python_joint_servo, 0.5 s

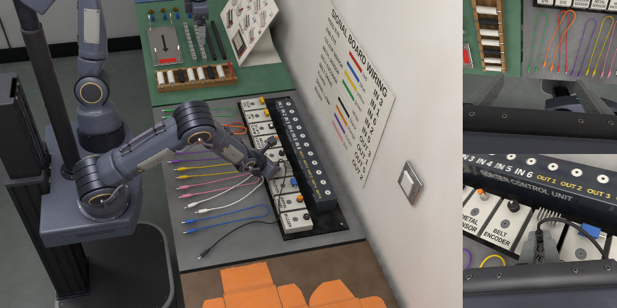R joints -8 54 -5 97 -19 -11 -8, 626 -69 58, 64 33 -70, 46 -89 0, 10. L joints -4 10 1 77 -20 95 4, 428 292 388, 0 0 -100, 0 -100 0, 110. Torso joints 521. Base. Camera 213 -1123 1328, 16 66 -73, 98 -21 3
right.servo_j([-0.144, 0.946, -0.084, 1.691, -0.326, -0.200, -0.141])
right.gripper.move(0.010)
left.servo_j([-0.066, 0.170, 0.024, 1.349, -0.353, 1.651, 0.066])
left.gripper.move(0.110)
torso.move(0.521)
base.move(0.000, 0.000, 0.000)

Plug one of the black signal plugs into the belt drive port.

right.servo_j([-0.148, 0.942, -0.085, 1.689, -0.324, -0.187, -0.140])
right.gripper.move(0.000)
left.servo_j([-0.066, 0.170, 0.024, 1.346, -0.353, 1.653, 0.066])
